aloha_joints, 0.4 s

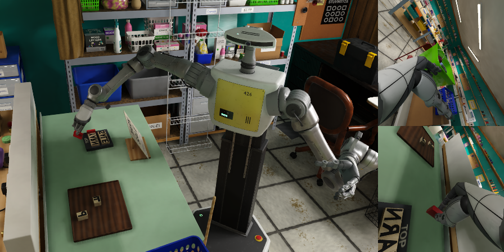R joints -55 76 15 82 -28 19 72, 295 -792 116, 15 -38 -91, 96 27 4, 1, tips 17 39 134, 17 64 135, 7 49 68, -12 46 60. L joints -3 36 49 127 -109 60 -88, 484 437 468, 74 -67 12, -67 -70 24, 104, tips 9 10 133, 25 -112 135, 6 -113 135, -11 -113 131. Torso joints 790. Base. Camera 1507 389 1199, -77 -35 -53, -44 90 6
[-0.058, 0.629, 0.863, 2.223, -1.903, 1.048, -1.536, 1.00, 0.009, 0.010, 0.133, 0.025, -0.112, 0.135, 0.006, -0.113, 0.135, -0.011, -0.113, 0.131, -0.960, 1.324, 0.258, 1.431, -0.493, 0.325, 1.256, 0.01, 0.017, 0.039, 0.134, 0.017, 0.064, 0.135, 0.007, 0.049, 0.068, -0.012, 0.046, 0.060, 0.790, 0.000, 0.000, 0.000]

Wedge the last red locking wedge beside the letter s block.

[-0.059, 0.628, 0.862, 2.223, -1.904, 1.047, -1.537, 1.00, 0.009, 0.010, 0.133, 0.025, -0.112, 0.135, 0.006, -0.113, 0.135, -0.011, -0.113, 0.131, -0.997, 1.304, 0.262, 1.150, -0.493, 0.887, 0.997, 0.00, 0.018, 0.057, 0.127, 0.020, 0.046, 0.128, 0.007, 0.049, 0.068, -0.012, 0.046, 0.060, 0.791, 0.000, 0.000, 0.000]
